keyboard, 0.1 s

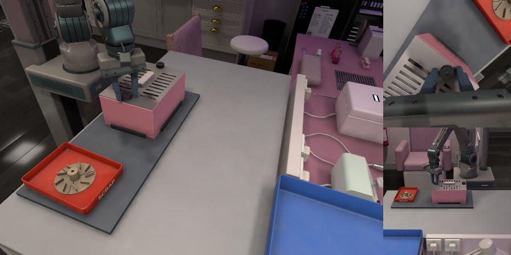R -163 397 593, 0 100 0, -90 0 -43, 37. Base. Camera 1399, 3 65 76, 100 -5 0

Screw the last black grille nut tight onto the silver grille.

> x37
